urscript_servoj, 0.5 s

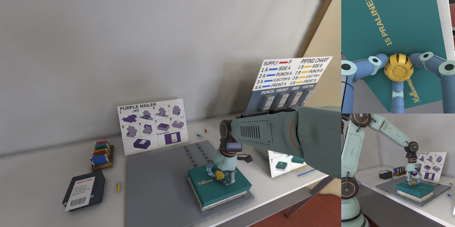R joints 0 3 113 -1 52 -145, 390 -2 956, 2 -1 -100, -82 57 -2, 34, tips 0 -25 146, 23 13 146, -21 12 146. Torso joints 187. Base. Camera 67 210 1460, 86 0 -51, 0 -100 0
servoj([0.0012, 0.0541, 1.9802, -0.0091, 0.9051, -2.5255])
rq_move(193)
set_thumb([0.000, -0.025, 0.146])
set_index([0.023, 0.013, 0.146])
set_middle([-0.021, 0.012, 0.146])
set_torso([0.187])
set_base([0.000, 0.000, 0.0000])

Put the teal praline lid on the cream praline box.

servoj([0.0013, 0.0700, 1.9960, -0.0093, 0.8743, -2.5249])
rq_move(220)
set_thumb([0.000, -0.013, 0.142])
set_index([0.007, 0.004, 0.139])
set_middle([-0.006, 0.004, 0.139])
